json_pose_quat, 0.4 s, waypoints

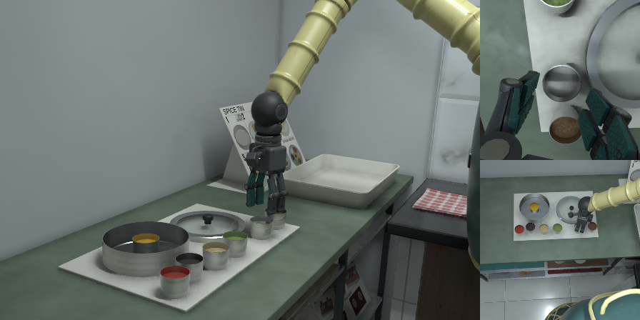R 644 -81 94, -1 0 -100, 90 -44 -1, 63. Base. Camera 207 1082 498, 39 -89 -23, -91 -41 4
{"arm": {"position": [0.644, -0.081, 0.094], "rotation": [0.001, -0.847, -0.531, 0.004], "gripper": 0.063}, "base": [0.000, 0.000, 0.000]}

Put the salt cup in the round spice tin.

{"arm": {"position": [0.644, -0.082, 0.071], "gripper": 0.067}}
